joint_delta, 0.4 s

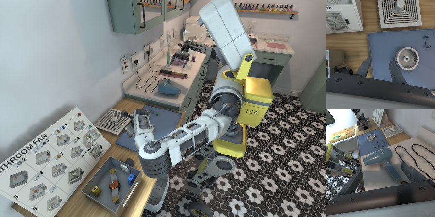R joints 71 72 -68 50 -43 101 -98, 442 -464 240, 14 81 -57, 98 -17 0, 110. L joints 91 61 -108 115 -114 56 44, 468 231 116, 39 -13 -91, -32 -95 -1, 51. Torso joints 457. Base. Camera 101 685 773, 29 -71 -64, -93 -38 0

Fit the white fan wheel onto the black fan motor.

R501500500500500501501500 L437351514572233623913500 T499 B500500500
